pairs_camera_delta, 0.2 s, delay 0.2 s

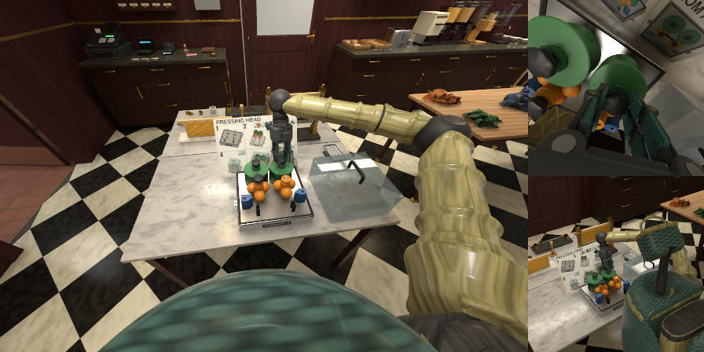R 79 -79 771, 9 83 56, 92 -28 27, 35. Base. Camera 701, 0 -68 -73

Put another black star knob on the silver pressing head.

position x=+4 y=+3 z=+1 rotation rx=-0.6 ry=+35.0 rz=+37.2 grip=-35 | base forward=+0 left=+0 turn_left=+0.0
